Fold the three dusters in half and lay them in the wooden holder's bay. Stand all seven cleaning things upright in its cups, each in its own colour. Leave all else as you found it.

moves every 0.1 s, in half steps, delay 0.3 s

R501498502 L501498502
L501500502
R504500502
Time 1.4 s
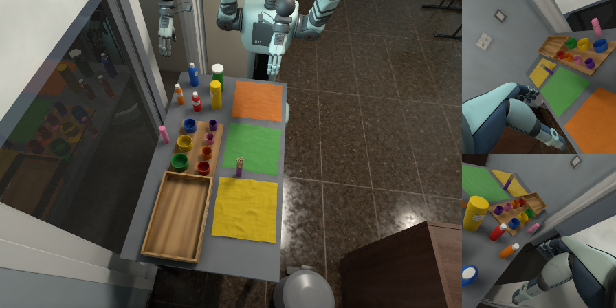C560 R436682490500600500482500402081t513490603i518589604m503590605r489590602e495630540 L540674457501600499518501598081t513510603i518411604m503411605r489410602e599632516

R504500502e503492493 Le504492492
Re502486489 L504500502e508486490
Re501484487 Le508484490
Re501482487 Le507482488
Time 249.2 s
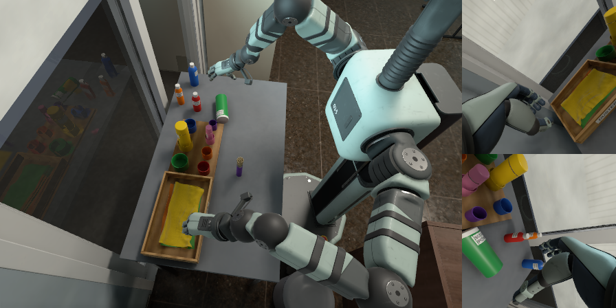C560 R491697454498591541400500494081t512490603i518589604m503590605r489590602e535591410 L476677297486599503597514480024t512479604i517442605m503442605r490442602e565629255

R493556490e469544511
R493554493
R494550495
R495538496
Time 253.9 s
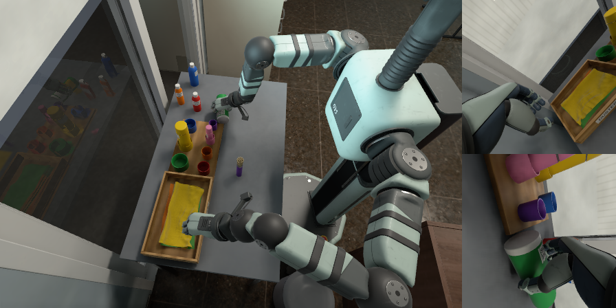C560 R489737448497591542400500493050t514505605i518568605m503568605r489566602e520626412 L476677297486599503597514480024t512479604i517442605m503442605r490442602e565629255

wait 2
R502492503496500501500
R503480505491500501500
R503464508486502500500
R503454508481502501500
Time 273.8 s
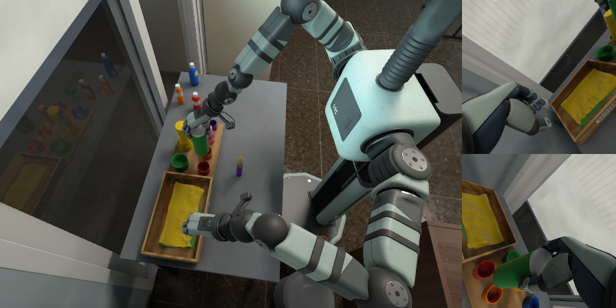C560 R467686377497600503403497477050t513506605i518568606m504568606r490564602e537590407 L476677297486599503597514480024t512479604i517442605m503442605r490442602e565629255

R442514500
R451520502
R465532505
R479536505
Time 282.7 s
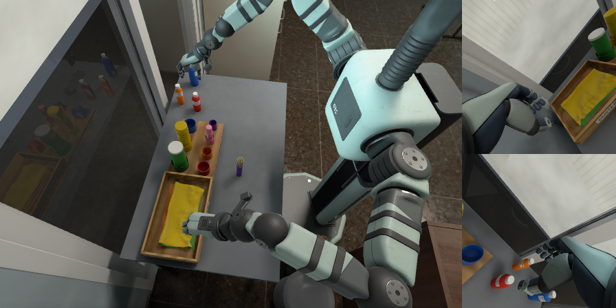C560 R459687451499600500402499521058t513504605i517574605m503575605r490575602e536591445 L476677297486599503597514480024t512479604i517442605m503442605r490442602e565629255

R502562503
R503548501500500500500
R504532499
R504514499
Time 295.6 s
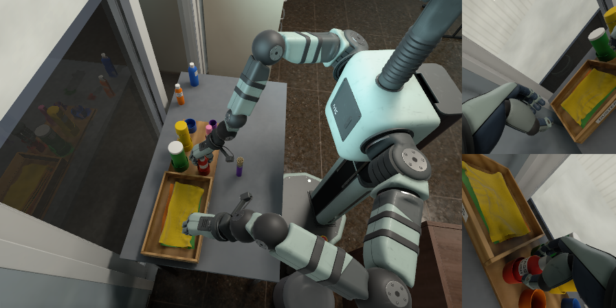C560 R472721370500600500401500484042t513512605i518566605m503567605r490561603e524616404 L476677297486599503597514480024t512479604i517442605m503442605r490442602e565629255

hold
R503494501
R503484501t499500500
R502468503
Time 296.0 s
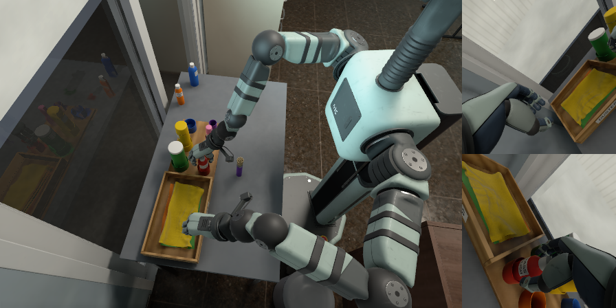C560 R472721370500600500401500484048t513509605i518570605m503569605r490569602e524616404 L476677297486599503597514480024t512479604i517442605m503442605r490442602e565629255

R502448503
R502432503
R501420502
R501418502t500497500i500503500m500503500r500503500
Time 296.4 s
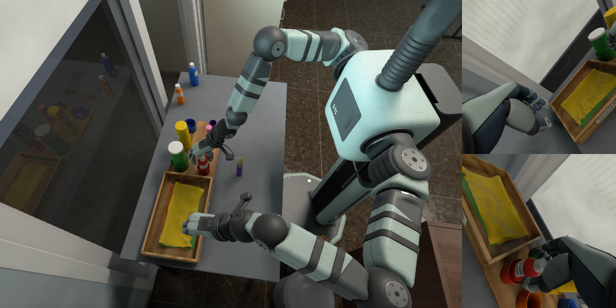C560 R472715370500600500401500484048t512509605i518570605m503570605r490569602e526610405 L476677297486599503597514480024t512479604i517442605m503442605r490442602e565629255

R502418503r500504500
R500420507499500498500
R498432518
R494444531
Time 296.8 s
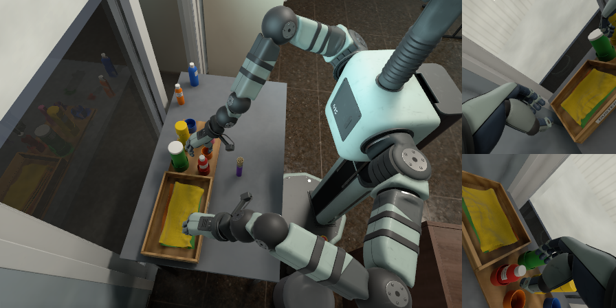C560 R472698370499600500401500484052t512507605i518572605m503572605r490572603e531598408 L476677297486599503597514480024t512479604i517442605m503442605r490442602e565629255

R489460544500504500500
R483474557500508500500
R479488570500508500500
R478494578500508500500
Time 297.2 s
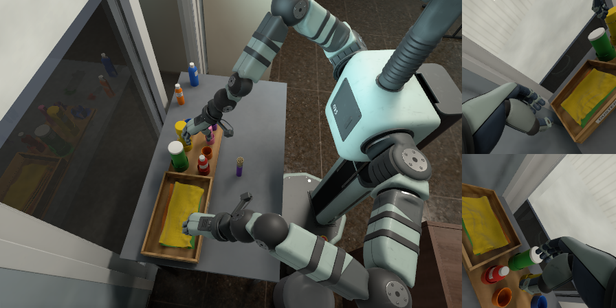C560 R470686375500600500401500485054t512506605i518572605m503572605r490573602e535590414 L476677297486599503597514480024t512479604i517442605m503442605r490442602e565629255

R476498582500508500500
R476498582500508500500
R477500581500508500500
R477500581500508500500
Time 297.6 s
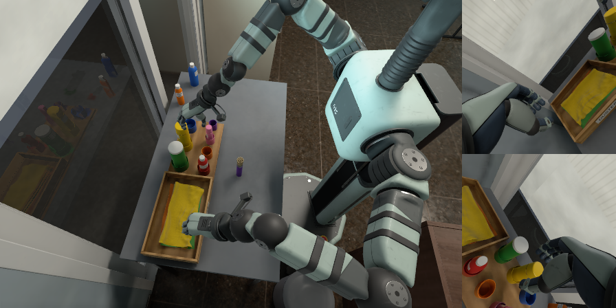C560 R464684391500600500400500491054t512506605i518572605m503572605r490573602e535589423 L476677297486599503597514480024t512479604i517442605m503442605r490442602e565629255

R476500582500508500500
R476500582500506500500
R476500582500506500500
R476500582500508500500
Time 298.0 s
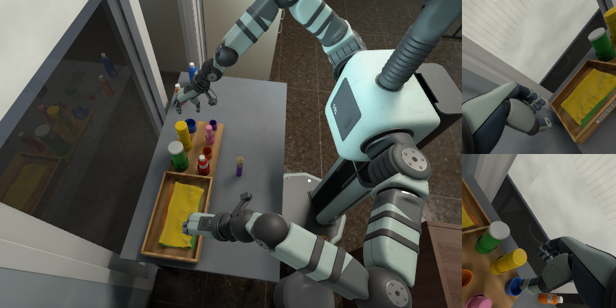C560 R458684408500600500400500497054t512506605i518572605m503572605r490573602e534590432 L476677297486599503597514480024t512479604i517442605m503442605r490442602e565630255

R476498579500508500500
R476498579500508500500
R476498582500508500500
R476498582500508500500
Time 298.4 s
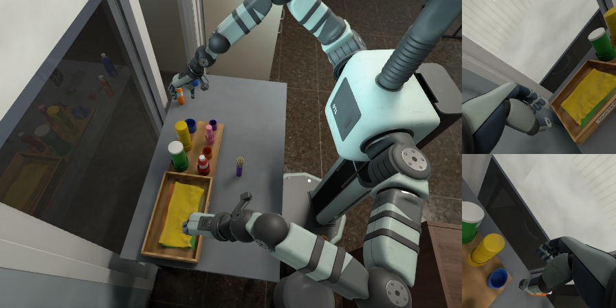C560 R452684425501600500400501502054t512506605i518572605m503572605r490573602e533593440 L476677297486599503597514480024t512479604i517442605m503442605r490442602e565630255

R476498579501506502500
R477500581501508502500
R477500581498508501500
R478502578500508500500
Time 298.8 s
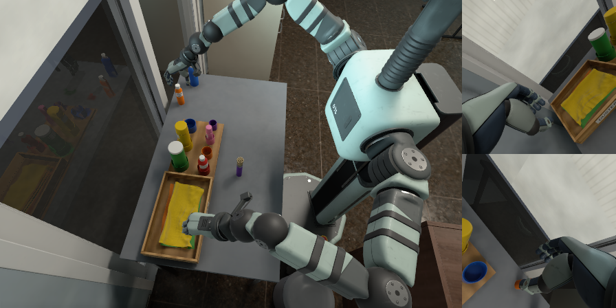C560 R446684442501600500400501508054t512506605i518572605m503572605r490573602e532598446 L476677297486599503597514480024t512479604i517442605m503442605r490442602e565630255

R479508570500508500500
R483520557501506502500
R489538541
R494554523
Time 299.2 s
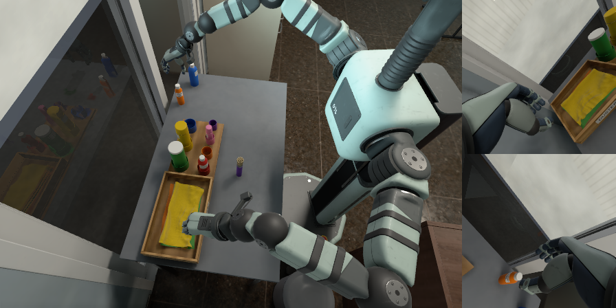C560 R440685458501600500401501514054t512506605i518572605m503572605r490573602e530605451 L476677297486599503597514480024t512479604i517442605m503442605r490442602e565630255

R498564511
R502562503
R503548501
R504532499
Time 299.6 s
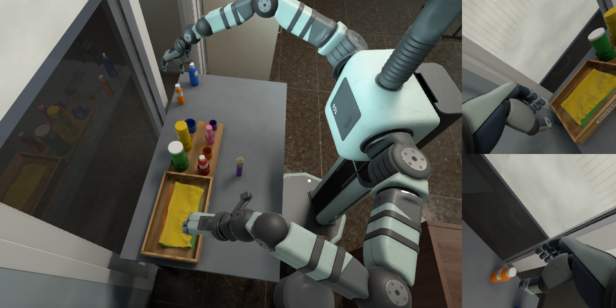C560 R438696464500600500401500515054t512506605i518572605m503572605r490573602e526614453 L476677297486599503597514480024t512479604i517442605m503442605r490442602e565630255

hold
hold
hold
hold
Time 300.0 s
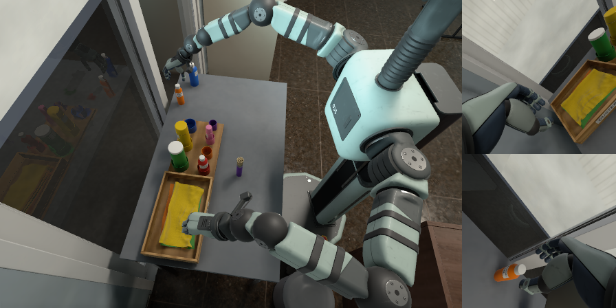C560 R438704464500600500401500515054t512506605i518572605m503572605r490573602e525619453 L476677297486599503597514480024t512479604i517442605m503442605r490442602e565630255

R502506499
R500512500
R500522500
R500528500
R503534501
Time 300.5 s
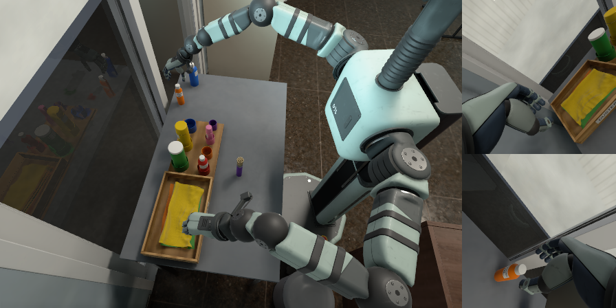C560 R438705464500600500401500515054t512506605i518572605m503572605r490573602e524621453 L476677297486599503597514480024t512479604i517442605m503442605r490442602e565630255

R503536501
R503538501
R503538501
R503536501
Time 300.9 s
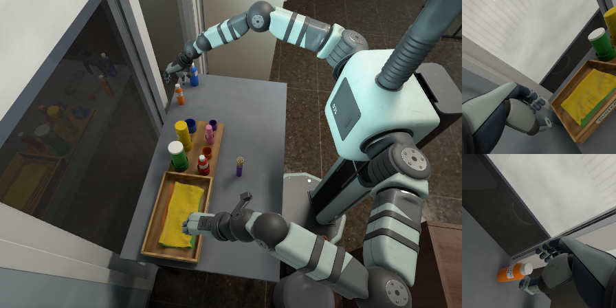C560 R438711464500600500401500515054t512506605i518572605m503572605r490573602e523626453 L476677297486599503597514480024t512479604i517442605m503442605r490442602e565630255

R503530501t500501500i500498500m500498500r500499500
R503522501i499500500m500499500r500496500
R504514499t501505500i500497500m500498500
R504508499t500501500i500499500r500500499
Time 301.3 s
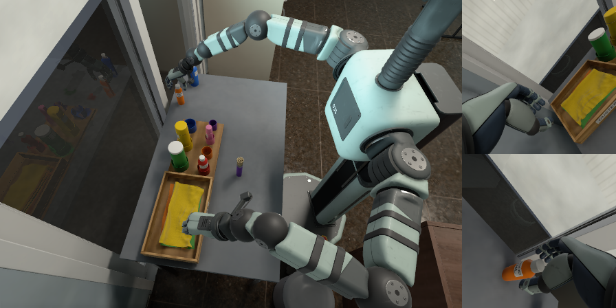C560 R438720464500600500401500515054t512506605i518572605m503572605r490573602e522634452 L476677297486599503597514480024t512479604i517442605m503442605r490442602e565630255

Rt500502500i500497500m500498500r500499500
Rt500505500i500497500m500497500
Rt500501500i500499500m500499500
Rt500503500i500497500m500496500r500496500
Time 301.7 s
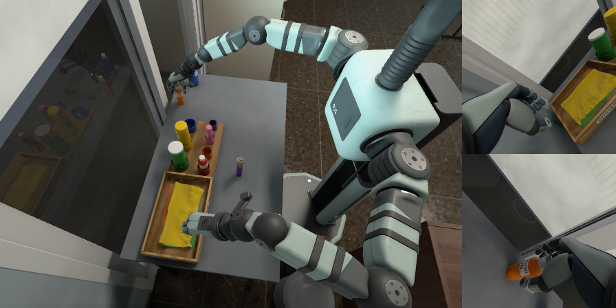C560 R438723464500600500401500515049t513509605i518570605m503570605r490571602e522636452 L476677297486599503597514480024t512479604i517442605m503442605r490442602e565630255

Rt500504500i500495500m500495500r500495500
Rm500495500r500495500
Rt500504500i500495500m500495500r500495500
Rt500504500i500495500m500495500r500495500
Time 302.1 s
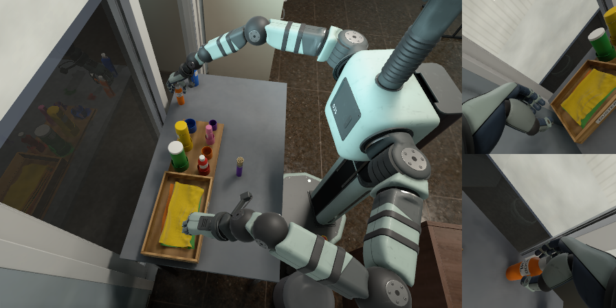C560 R438723464500600500401500515043t513512605i518567605m503567605r490568602e522636452 L476677297486599503597514480024t512479604i517442605m503442605r490442602e565630255

Rt500504500i500495500m500495500r500494500
Rt500505500i500495500m500494500r500494500
Rt500502500i500494500m500494500r500494500
Rt500503499i500498499m500499499r500495500
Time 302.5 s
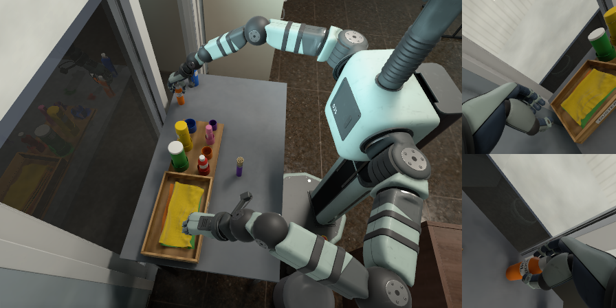C560 R438723464500600500401500515031t513517605i518561605m503560605r490561602e522636452 L476677297486599503597514480024t512479604i517442605m503442605r490442602e565630255

Rt500511498i500496499m500498499
Rt501518495i500494498m500497498
Rt501519495i500491498m500495498
Ri499490497m501493498r500499500
